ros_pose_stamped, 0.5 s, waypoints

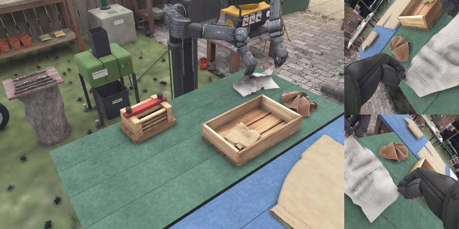R 590 -101 129, -14 -1 -99, 99 8 -14, 0, tips 13 43 101, 18 47 106, 3 42 104, -11 39 102, -23 40 92. L 617 89 117, -12 3 -99, -95 29 12, 0, tips 13 -41 101, 19 -49 105, 3 -44 104, -11 -41 102, -23 -43 92. Base. Camera 1434 -1149 858, -67 44 -60, 59 81 -6
right_pose: {position: {x: 0.5895, y: -0.1012, z: 0.1288}, orientation: {x: -0.677, y: -0.733, z: 0.050, w: 0.046}}
right_gripper: {position: 0.0000}
right_thumb: {thumb_x: 0.0130, thumb_y: 0.0427, thumb_z: 0.1009}
right_index: {index_x: 0.0184, index_y: 0.0467, index_z: 0.1058}
right_middle: {middle_x: 0.0029, middle_y: 0.0418, middle_z: 0.1037}
right_ring: {ring_x: -0.0105, ring_y: 0.0390, ring_z: 0.1025}
right_little: {little_x: -0.0229, little_y: 0.0404, little_z: 0.0919}
left_pose: {position: {x: 0.6169, y: 0.0894, z: 0.1169}, orientation: {x: 0.595, y: -0.801, z: -0.048, w: 0.036}}
left_gripper: {position: 0.0000}
left_thumb: {thumb_x: 0.0127, thumb_y: -0.0409, thumb_z: 0.1009}
left_index: {index_x: 0.0187, index_y: -0.0485, index_z: 0.1054}
left_middle: {middle_x: 0.0031, middle_y: -0.0441, middle_z: 0.1043}
left_ring: {ring_x: -0.0108, ring_y: -0.0405, ring_z: 0.1017}
left_little: {little_x: -0.0231, little_y: -0.0427, little_z: 0.0922}
base: {forward: 0.0000, left: 0.0000, turn_left: 0.000}

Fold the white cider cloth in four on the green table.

right_pose: {position: {x: 0.5645, y: -0.1053, z: 0.1972}, orientation: {x: -0.685, y: -0.725, z: 0.052, w: 0.048}}
right_thumb: {thumb_x: 0.0223, thumb_y: 0.0811, thumb_z: 0.0638}
right_index: {index_x: 0.0154, index_y: 0.0145, index_z: 0.0854}
right_middle: {middle_x: 0.0044, middle_y: 0.0294, middle_z: 0.0960}
right_ring: {ring_x: -0.0105, ring_y: 0.0389, ring_z: 0.1025}
right_little: {little_x: -0.0228, little_y: 0.0404, little_z: 0.0919}
left_pose: {position: {x: 0.5768, y: 0.1216, z: 0.1857}, orientation: {x: 0.648, y: -0.758, z: -0.052, w: 0.045}}
left_thumb: {thumb_x: 0.0224, thumb_y: -0.0796, thumb_z: 0.0639}
left_index: {index_x: 0.0162, index_y: -0.0181, index_z: 0.0868}
left_middle: {middle_x: 0.0046, middle_y: -0.0306, middle_z: 0.0960}
left_ring: {ring_x: -0.0109, ring_y: -0.0405, ring_z: 0.1017}
base: {forward: 0.0001, left: -0.0002, turn_left: 0.000}
